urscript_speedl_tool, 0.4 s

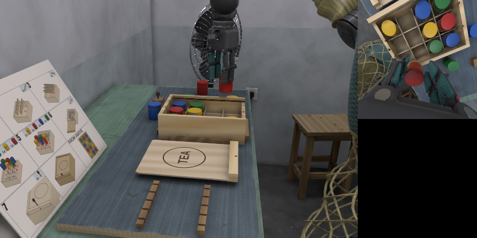R 134 287 1070, -1 100 0, -64 -1 77, 45. Base. Camera 469, 0 38 92, 100 1 0

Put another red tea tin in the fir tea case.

speedl(in_tool([0.003, -0.073, 0.029, 0.00, 0.01, 0.15]), a=5)
rq_move(176)
set_base([0.000, 0.000, 0.000])
